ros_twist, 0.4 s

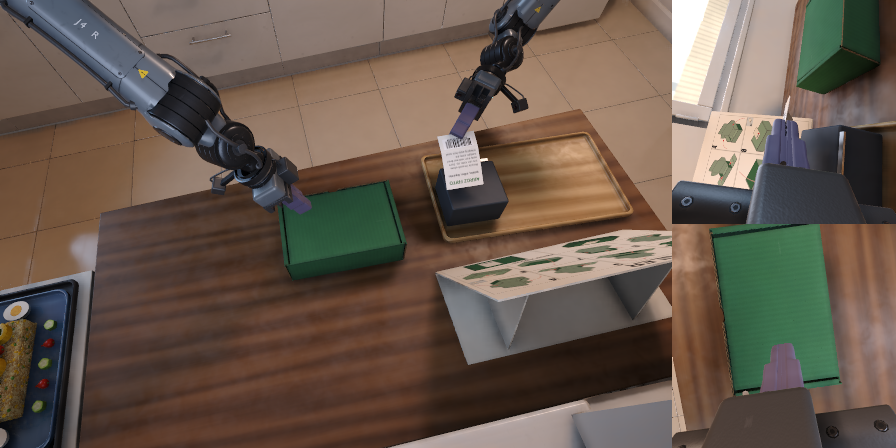R 452 -166 949, 6 42 -90, 100 3 9, 0. L 342 175 942, 72 -67 -19, -25 1 -97, 0. Base. Camera 865 -126 1594, -49 2 -87, 17 98 -7

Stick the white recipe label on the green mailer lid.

right_twist: {linear: {x: 0.027, y: -0.024, z: -0.008}, angular: {x: 0.00, y: 0.00, z: -0.02}}
right_gripper: {position: 0.000}
left_twist: {linear: {x: 0.045, y: -0.232, z: -0.005}, angular: {x: 0.00, y: 0.00, z: 0.02}}
left_gripper: {position: 0.000}
cmd_vel: {linear: {x: 0.000, y: 0.000}, angular: {z: 0.000}}
